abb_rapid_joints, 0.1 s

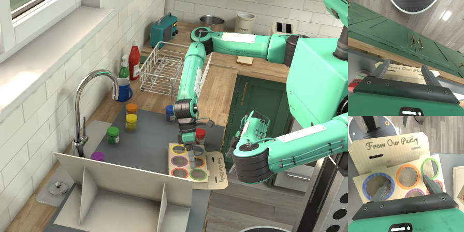R joints 82 36 -109 102 -79 50 -107, 508 -72 57, -16 41 -90, 29 89 36, 93. L joints 78 8 -112 123 49 -83 111, 360 -45 58, 30 -6 -95, 20 98 0, 90. Torso joints 778. Base. Camera 935 1098 1071, -23 -81 -55, -97 21 9
T_ROB_R: MoveAbsJ [82.4,36.1,-109.5,102.2,-79.5,50.1,-107.2], vmax, fine, tool0;
T_ROB_R: g_MoveTo 93.1;
T_ROB_L: MoveAbsJ [77.9,8.1,-112.4,123.0,49.0,-83.3,111.4], vmax, fine, tool0;
T_ROB_L: g_MoveTo 90.1;
Set_torso [778.2];
Set_base [0.0,0.0,0.0];

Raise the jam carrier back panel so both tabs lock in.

T_ROB_R: MoveAbsJ [82.9,36.0,-110.7,103.7,-83.3,48.8,-104.9], vmax, fine, tool0;
T_ROB_R: g_MoveTo 94.2;
T_ROB_L: MoveAbsJ [76.4,9.1,-111.5,118.7,55.1,-79.6,105.7], vmax, fine, tool0;
Set_base [0.0,0.2,0.0];
